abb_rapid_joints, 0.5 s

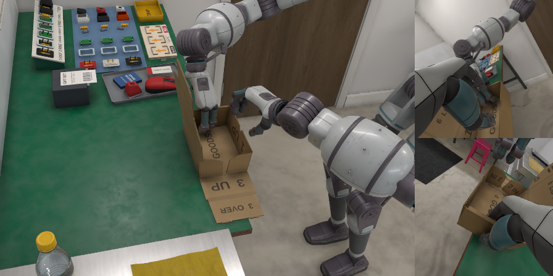R joints 65 38 -53 96 77 -76 -46, 656 -112 825, -1 -13 -99, 1 99 -13, 4, tips 22 60 152, 30 83 153, 6 84 152. L joints 64 56 -59 121 83 -36 -27, 580 47 945, 18 -35 -92, -25 89 -39, 55, tips 22 -20 153, 30 -95 154, 6 -95 155. Torso joints 492. Base. Camera 980 913 1731, -23 -70 -68, -96 26 6
T_ROB_R: MoveAbsJ [64.9,38.2,-53.0,96.4,77.2,-76.2,-46.2], vmax, fine, tool0;
T_ROB_R: g_MoveTo 3.7;
T_ROB_R: Set_thumb [21.7,59.7,151.6];
T_ROB_R: Set_index [29.8,83.5,153.2];
T_ROB_R: Set_middle [5.9,84.3,152.4];
T_ROB_L: MoveAbsJ [63.7,55.6,-58.8,121.2,82.5,-36.2,-27.2], vmax, fine, tool0;
T_ROB_L: g_MoveTo 54.7;
T_ROB_L: Set_thumb [21.7,-20.0,153.2];
T_ROB_L: Set_index [29.8,-95.3,154.2];
T_ROB_L: Set_middle [6.0,-95.0,154.6];
Set_torso [491.5];
Set_base [0.0,0.0,0.0];

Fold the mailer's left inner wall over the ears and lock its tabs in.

T_ROB_R: MoveAbsJ [64.8,38.1,-53.3,96.3,76.5,-76.2,-46.2], vmax, fine, tool0;
T_ROB_R: g_MoveTo 0.0;
T_ROB_R: Set_thumb [25.9,85.0,139.2];
T_ROB_R: Set_index [29.2,66.0,148.4];
T_ROB_R: Set_middle [5.6,74.8,149.3];
T_ROB_L: MoveAbsJ [54.8,71.4,-53.3,123.8,91.0,-25.6,-29.2], vmax, fine, tool0;
T_ROB_L: g_MoveTo 54.6;
T_ROB_L: Set_thumb [21.6,-19.4,153.2];
T_ROB_L: Set_index [29.4,-94.9,154.2];
T_ROB_L: Set_middle [5.7,-95.1,154.3];
